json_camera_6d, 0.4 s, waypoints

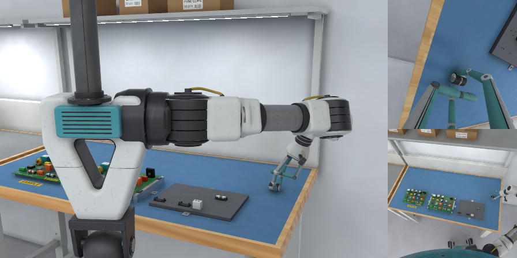R 329 222 1455, -29 85 43, -78 -47 40, 51, tips 0 53 154, 19 9 202, -19 9 202. Base. Camera 599, -2 -97 -25
{"arm": {"position": [0.329, 0.222, 1.455], "rotation": [-0.547, 0.219, -0.808, -0.784, -0.471, 0.404], "gripper": 0.051, "thumb": [0.000, 0.053, 0.154], "index": [0.019, 0.009, 0.202], "middle": [-0.019, 0.009, 0.202]}, "base": [0.000, 0.000, 0.000]}

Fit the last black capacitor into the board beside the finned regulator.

{"arm": {"position": [0.292, 0.198, 1.465], "rotation": [-0.242, 0.441, -0.865, -0.916, -0.397, 0.054], "gripper": 0.036, "thumb": [0.000, 0.053, 0.155], "index": [0.010, 0.008, 0.200], "middle": [-0.010, 0.007, 0.200]}, "base": [0.000, 0.000, 0.000]}
